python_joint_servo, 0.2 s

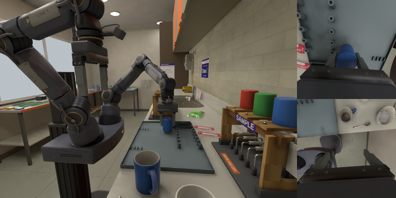R joints -18 -19 -21 96 -27 100 -8, 261 -385 304, 0 0 -100, 0 -100 0, 110. L joints -14 47 22 88 -37 64 -37, 468 -5 59, -1 0 -100, -100 0 1, 56. Torso joints 533. Base. Camera 469 -768 341, -14 97 -18, 99 13 -3
right.servo_j([-0.312, -0.334, -0.370, 1.670, -0.477, 1.749, -0.134])
right.gripper.move(0.110)
left.servo_j([-0.250, 0.828, 0.391, 1.540, -0.654, 1.118, -0.638])
left.gripper.move(0.056)
torso.move(0.533)
base.move(0.000, 0.000, 0.000)

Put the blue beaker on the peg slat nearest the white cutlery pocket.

left.servo_j([-0.264, 0.765, 0.419, 1.490, -0.607, 1.227, -0.671])
left.gripper.move(0.053)
